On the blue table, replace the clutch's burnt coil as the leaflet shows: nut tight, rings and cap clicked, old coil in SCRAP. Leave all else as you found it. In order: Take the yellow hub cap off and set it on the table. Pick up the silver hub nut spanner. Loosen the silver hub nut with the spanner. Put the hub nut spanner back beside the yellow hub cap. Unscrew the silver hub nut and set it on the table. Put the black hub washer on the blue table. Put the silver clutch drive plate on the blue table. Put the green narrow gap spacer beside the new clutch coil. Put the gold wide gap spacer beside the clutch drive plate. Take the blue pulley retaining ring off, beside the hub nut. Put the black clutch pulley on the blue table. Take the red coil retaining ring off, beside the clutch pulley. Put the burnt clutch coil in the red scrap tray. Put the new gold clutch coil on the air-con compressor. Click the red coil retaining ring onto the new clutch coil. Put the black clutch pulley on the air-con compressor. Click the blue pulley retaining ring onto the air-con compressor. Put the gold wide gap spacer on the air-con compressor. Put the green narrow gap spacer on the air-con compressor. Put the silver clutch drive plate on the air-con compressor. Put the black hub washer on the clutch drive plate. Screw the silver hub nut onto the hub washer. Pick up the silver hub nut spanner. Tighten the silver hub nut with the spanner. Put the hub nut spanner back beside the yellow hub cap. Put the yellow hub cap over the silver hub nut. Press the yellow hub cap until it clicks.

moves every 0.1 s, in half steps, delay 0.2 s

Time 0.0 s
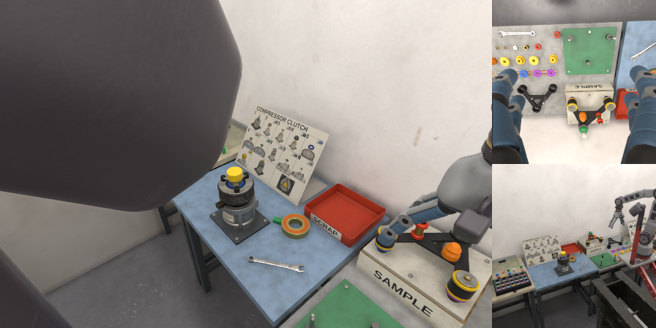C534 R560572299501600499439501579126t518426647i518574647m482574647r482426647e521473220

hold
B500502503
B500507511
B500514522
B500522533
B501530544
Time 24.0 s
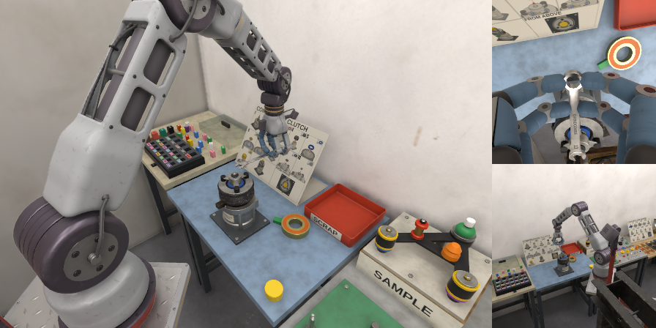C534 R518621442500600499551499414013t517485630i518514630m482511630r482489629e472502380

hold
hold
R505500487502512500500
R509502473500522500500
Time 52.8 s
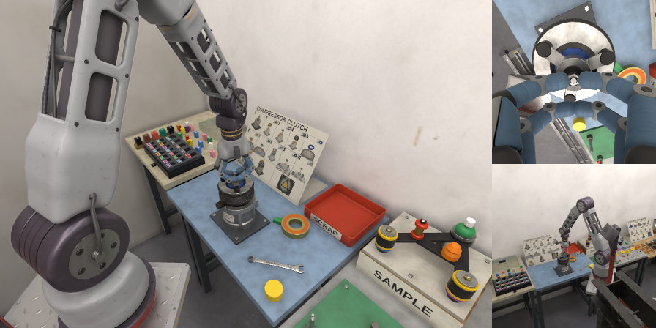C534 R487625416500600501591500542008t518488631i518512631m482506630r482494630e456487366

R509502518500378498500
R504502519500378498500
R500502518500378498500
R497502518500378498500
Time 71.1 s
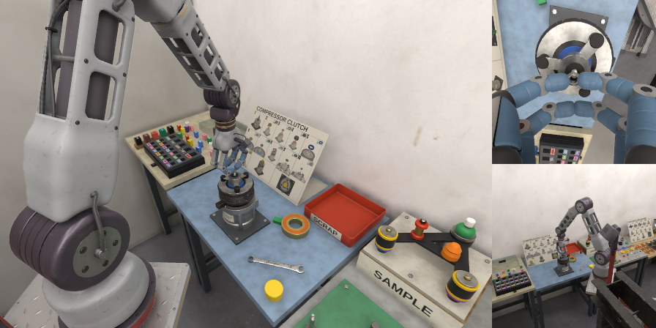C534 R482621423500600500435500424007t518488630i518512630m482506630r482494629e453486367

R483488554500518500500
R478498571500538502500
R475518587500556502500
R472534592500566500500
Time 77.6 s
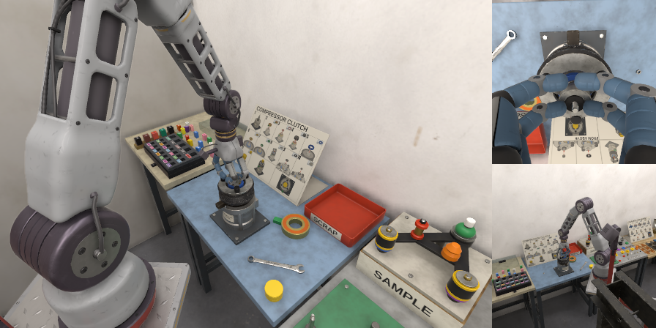C534 R482626417500600500438500578005t518487629i518508628m482518631r482483631e455487367

Ri500497499m500491496
R500498500
R500488500
R500476502
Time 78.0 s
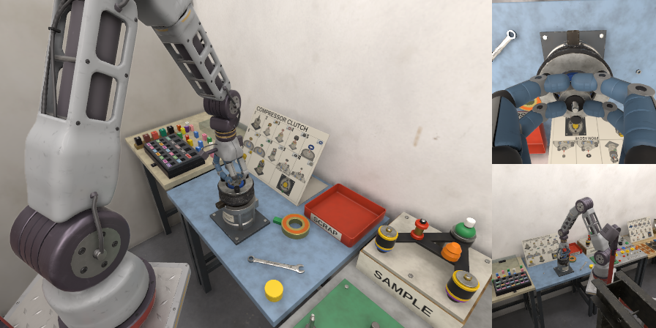C534 R482626417500600500438500578000t518489628i518505627m482518631r482483631e455487367

R499466504
R501464515
R501472535
R503482560
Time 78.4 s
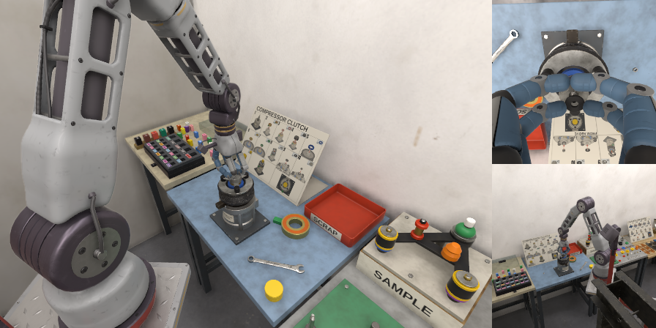C534 R482621418500600500438500578000t518489628i518505627m482518631r482483631e453485365

R502492582
R503502598
R502520604
R501536600
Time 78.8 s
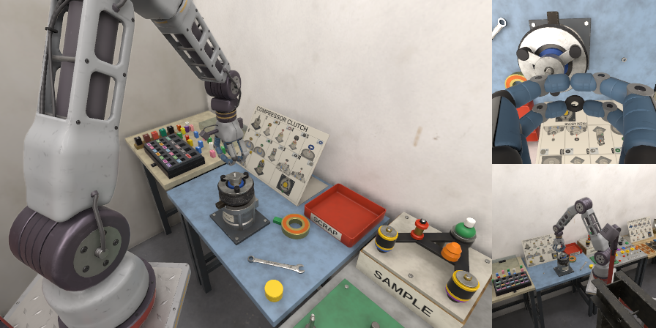C534 R482618432500600500438500579000t518489628i518505627m482518631r482483631e453487369

R498556591
R499572579
R498588563
R498596551
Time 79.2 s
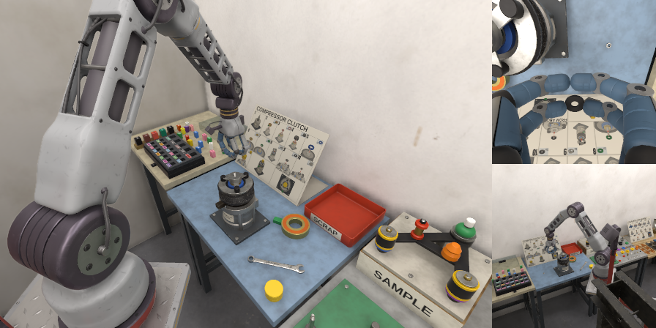C534 R482627452500600500438500579000t518489628i518505627m482518631r482483631e455498384

R497600544
R496602540
R497604534
R499604526
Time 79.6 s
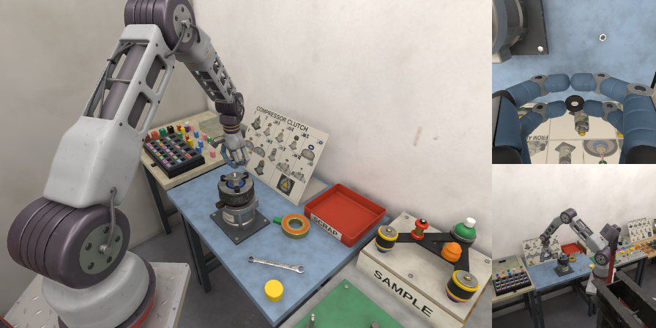C534 R481647463500600500438500579000t518489628i518505627m482518631r482483631e459513399

R499596516
R498584508
R502564502
R500548500
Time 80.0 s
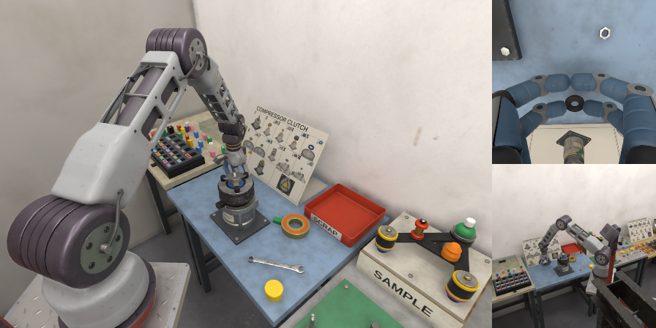C534 R481668467500600500438500578000t518489628i518505627m482518631r482483631e461530409

R500530500
R500518500i500501500
Rt500497501i500506501m500495497r500505497
Rt500492502i500513503m500501499r500498499
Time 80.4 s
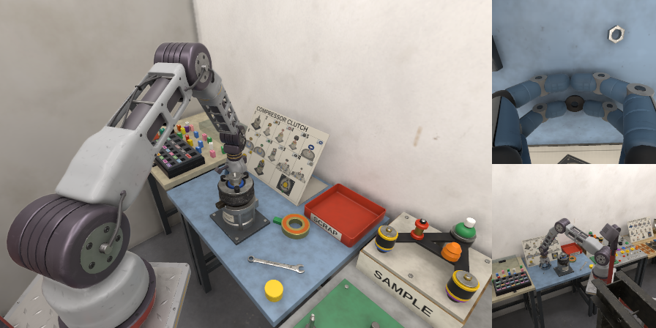C534 R481677468500600500438500578000t518489628i518505627m482518631r482483631e462538413

Rt500490502i500516503m500504500r500495500
Rm500505500r500494500
Rt500496501r500496501
Rm500502500
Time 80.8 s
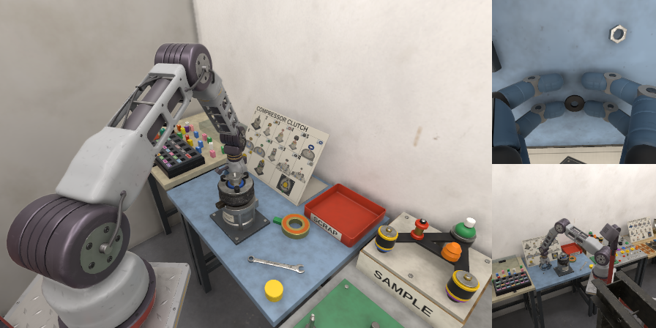C534 R481678467500600500438500578021t518480630i518518630m482520630r482480630e462538413

R500498500
R500490500t500496500i500504500m500503500r500497500
R500478500
R500462500r500497500
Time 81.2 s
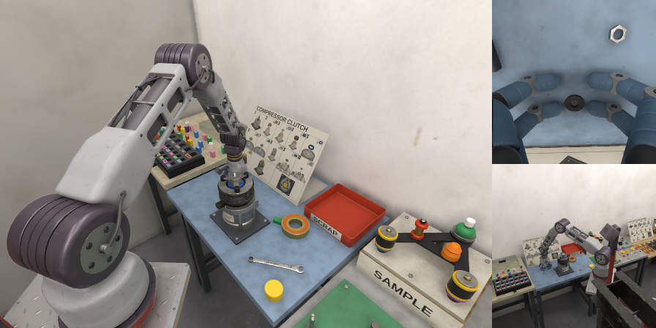C534 R481677467500600500438500578028t518478631i518522630m482523630r482478631e462538413

R500444500
R499424496
R500408490
R501398482
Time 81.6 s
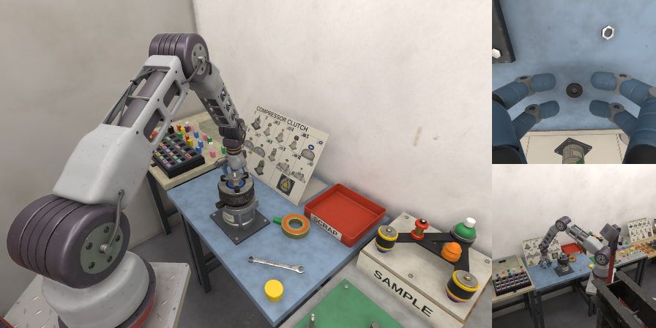C534 R481668467500600500438500578035t518474631i518526630m482525630r482474631e462533411

R503394474
R502394468
R503396462
R503400456
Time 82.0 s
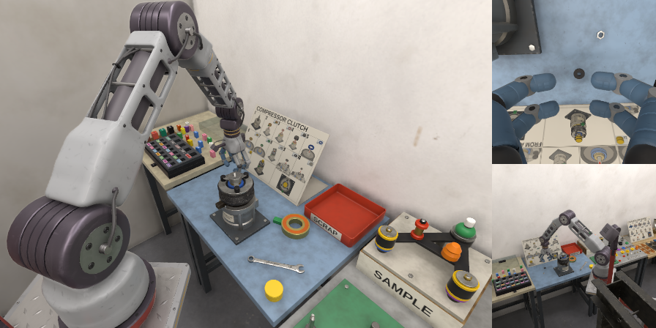C534 R481646463500600501438499579035t518474631i518526630m482525630r482474631e459517402

R504406448
R505418432
R506436416
R509458402
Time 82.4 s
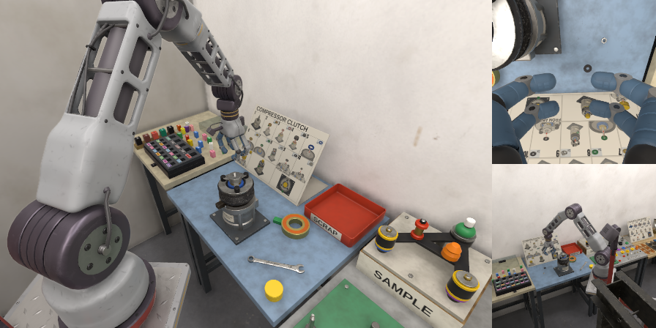C534 R482626453500600501438499579035t518474631i518526630m482525630r482474631e456501388

R510480398
R509494400
R507504414
R505516434
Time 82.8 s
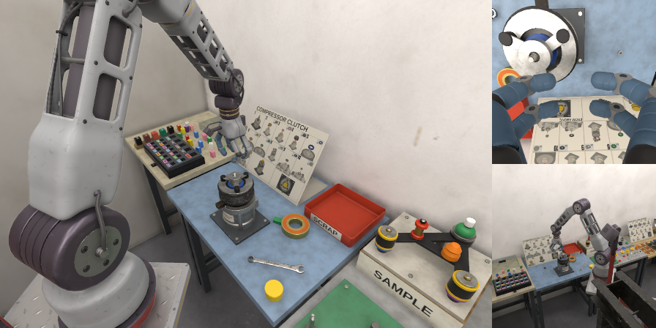C534 R484618433500600501438499578035t518474631i518526630m482525630r482474631e454489373

R504528458
R502534480
R501534494
R500530500
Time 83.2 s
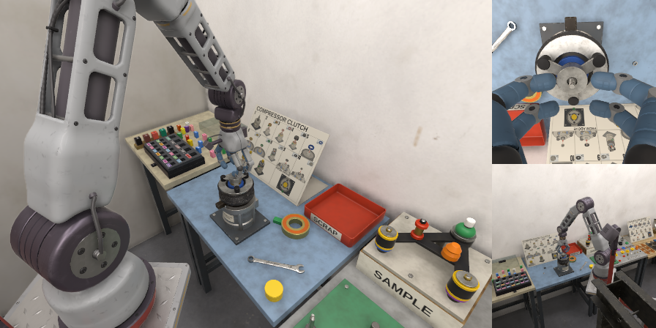C534 R485622421500600501438499578035t518474631i518526630m482525630r482474631e455486366

R500522502t500504500i500498500m500498500r500503500
R500514500t500507500i500495500m500495500r500505500
Rr500505500
Ri500495500m500495500r500505500
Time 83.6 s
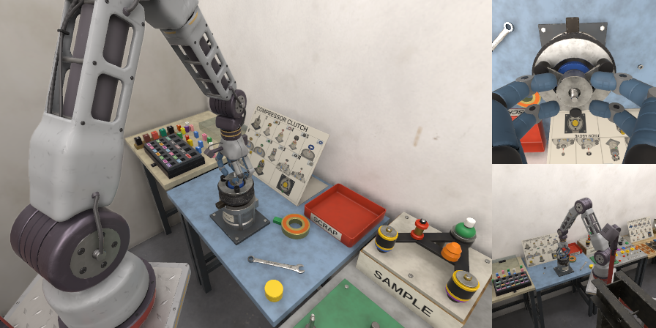C534 R485627420500600500438500578032t518476631i518525630m482525630r482476631e457489369

Rt500497500i500500501m500499500r500505500
Ri500501500r500505500
Rt500499499i500498499m500498499r500502499
Rt500506497i500489495m500490495r500509495
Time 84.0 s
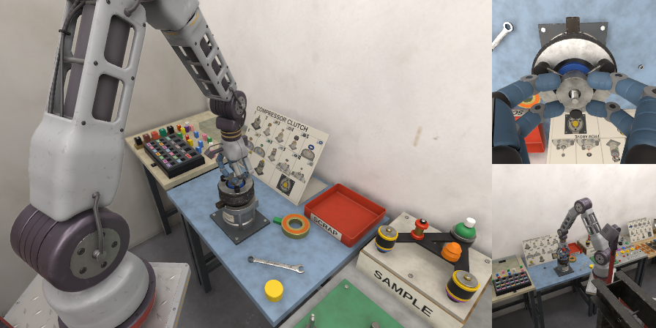C534 R485628420500600500438500578027t518478631i518522631m482521631r482481631e457489370

Rt500512495i500482491m500482491r500516490
Rt500513493i500479488m500479488r500521487
hold
Rt501513494
Rm500479489
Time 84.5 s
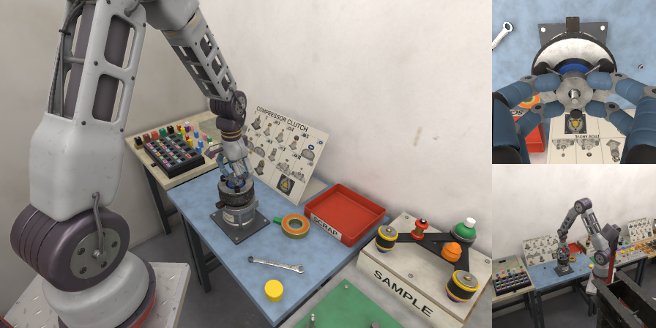C534 R485628420500600500438500578026t518479630i518521630m482520630r482481631e457489370

R500496500
R500486500
R500474500
R500460500
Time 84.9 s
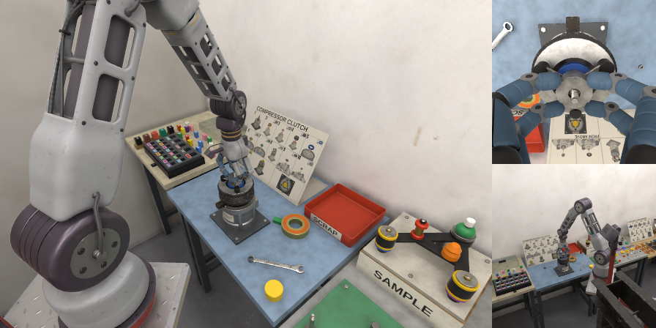C534 R485628420500600500438500578025t519480630i518521630m482520630r482481631e457489370

R500448500
R500438502
R497440507
R491454527
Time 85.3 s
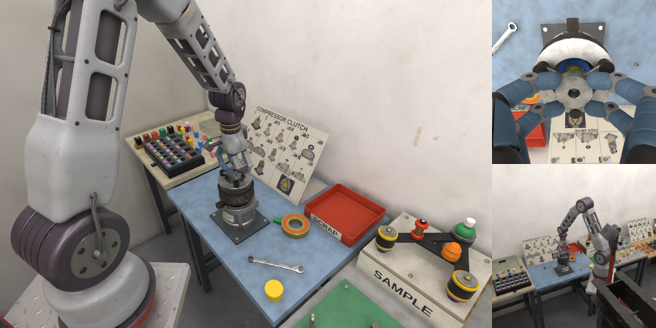C534 R485620420500600500438500578025t519480630i518521631m482519630r482481631e454486365

R486470550
R480486573
R474496591
R470506602
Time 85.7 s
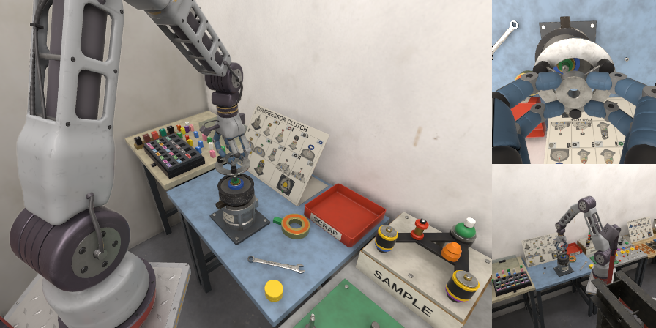C534 R484611426500600500438500579025t519480630i518521631m482519630r482481631e451484363

R469518606
R470532604
R473546599
R476560589
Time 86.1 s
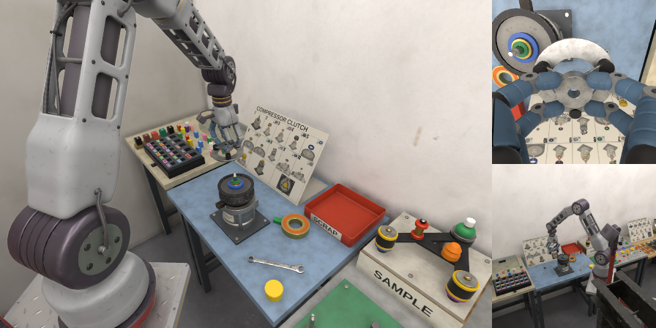C534 R478612446500600500438500579025t519480630i518521631m482519630r482481631e451491376

R478572581
R479578577
R479580575t499512492i501479488m501481489r501521487
R480580573
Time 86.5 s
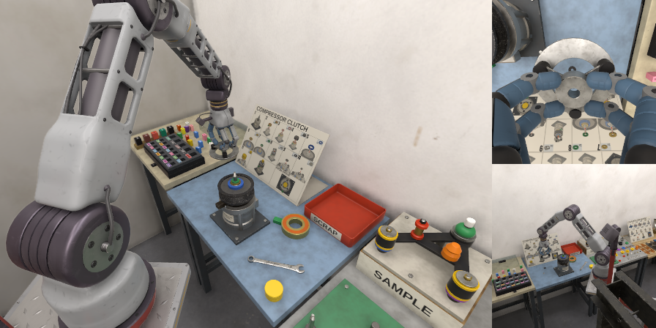C534 R472625465500600500438500579025t519480630i518521631m482519630r482481631e451504393

R480584571
R483590564
R486594550
R492592531
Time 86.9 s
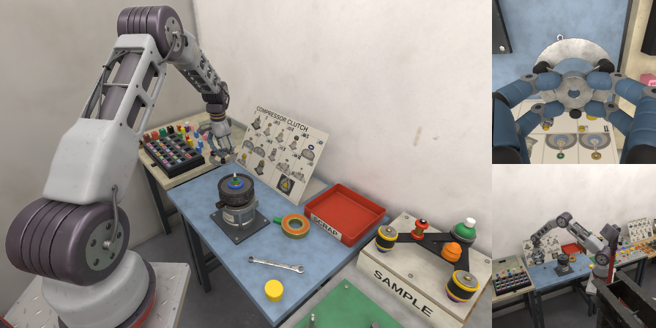C534 R467643481500600500438500579025t519479630i518521631m482519630r482481631e450521408

R497584516
R501568506
R502548500
R502530500
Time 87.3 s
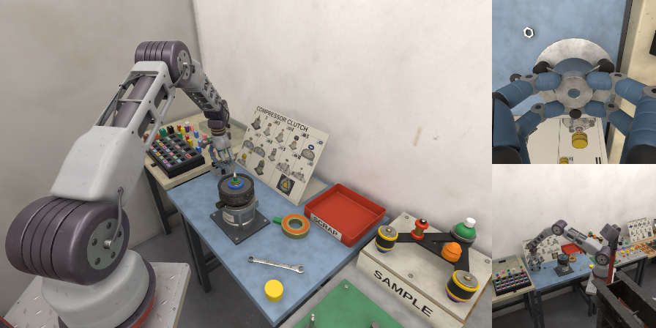C534 R465662488500600500438500579025t519479630i518521631m482519630r482481631e450538417

R500520498t500509495i501486493m501487494r501514492
Rt500502499i500496499m500497499r500504499
Rt500499500i500500499m500500499r500499500
R500500500i500501500m500501500
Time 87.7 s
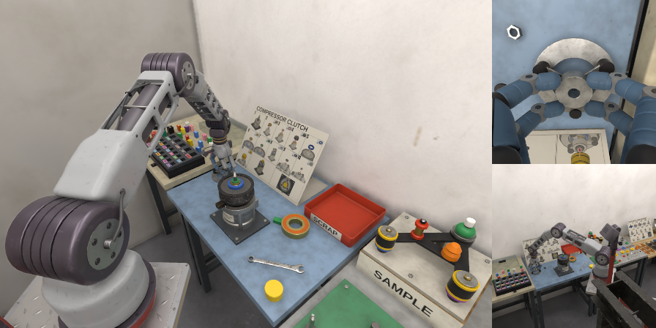C534 R465670488500600500438500579025t519480630i518521631m482520631r482481631e451544419

Rt500498500r500498500
Rt500498500i500502500m500502500r500498500
Rt500496500i500504500m500504500r500496500
Rt500496500i500504500m500505500r500494500
hold
Ri500501500r500498499
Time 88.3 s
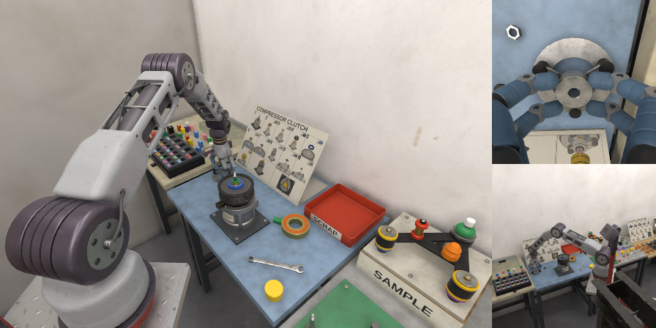C534 R465670489500600500438500579030t519477630i518523631m482522630r482478631e451544419

R500498498
R500490498
R500478498
R501460496
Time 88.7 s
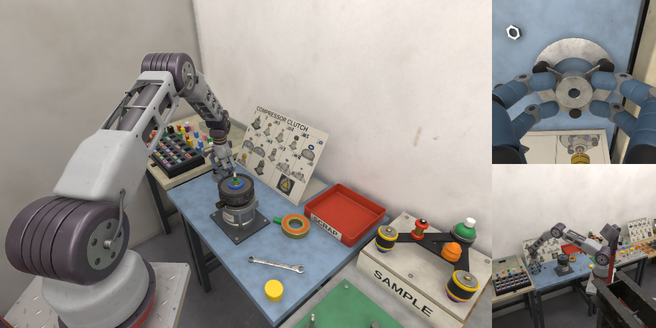C534 R465670488500600500438500579036t519474630i518526631m482525631r482474631e451544419

R502442490t499503500i500497500m500498500r500502500
R507424475t499502500i500497499m500498499r500502499
R512414458t500500501i500499500m500499500r500500501
R518412440t500499500r500500501
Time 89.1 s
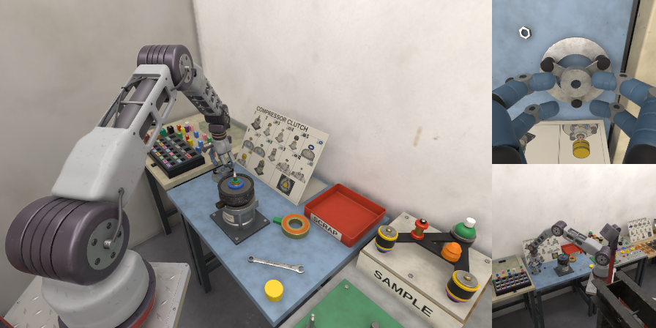C534 R466663487500600501438500579035t519474630i518525631m482525631r482475630e451538416

R520416430t500502499i500497499m500497499r500503499
R521416425t500502500i500499500m500499500r500502500
R521418423t500501500i500498500m500498500r500502499
R521420423i500500501m500501501r500500501
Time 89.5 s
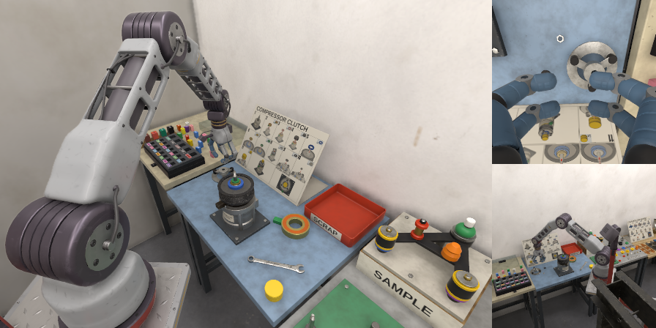C534 R469645476500600501438499579032t518475630i518524630m482524630r482476631e451519406

R520426420i500501500r500499500
R521434412t500501500i500501500m500500501r500500501
R523444405
R522458398
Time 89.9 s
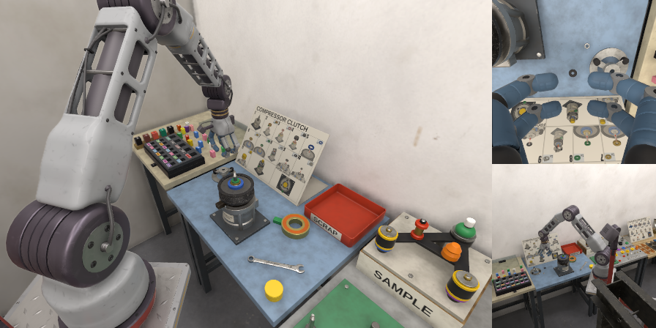C534 R473628460500600501438499579030t518476630i518522631m482523631r482477631e452502391

R521474394
R517488391m500500499r500500499
R516496395
R513506411
